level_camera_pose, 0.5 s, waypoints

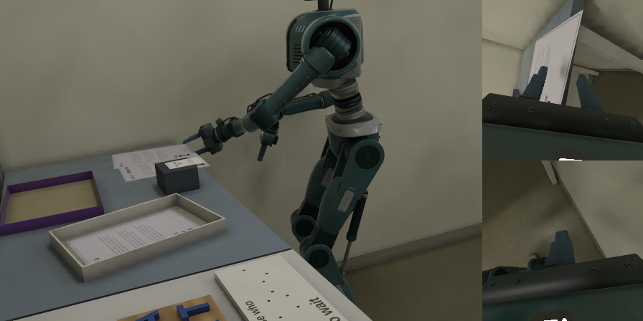R 19 668 2231, -38 93 -1, -1 1 100, 0. L -253 557 2086, -91 36 20, 38 92 11, 50. Base. Camera 1385, -3 29 96, 100 9 0
R505667808462593499499501600000 L437639771409536520538592511050 B500500500

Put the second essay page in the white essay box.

L436639771409536520539592511010
